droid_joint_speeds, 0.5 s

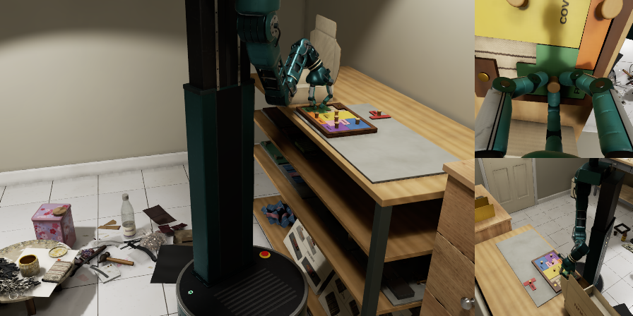R joints -117 32 91 -40 -105 -123, -67 450 43, 1 1 -100, -73 -68 -1, 19, tips 0 -18 152, 15 9 152, -15 9 152. Torso joints 639. Base. Camera 1185 -946 675, -71 56 -42, 62 79 -1

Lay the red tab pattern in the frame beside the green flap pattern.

[0.07, 0.13, 0.07, -0.01, -0.11, -0.18, 0.73, 0.000, -0.007, 0.002, 0.007, 0.003, 0.000, -0.006, 0.004, 0.002, 0.000, 0.000, 0.000, 0.000]
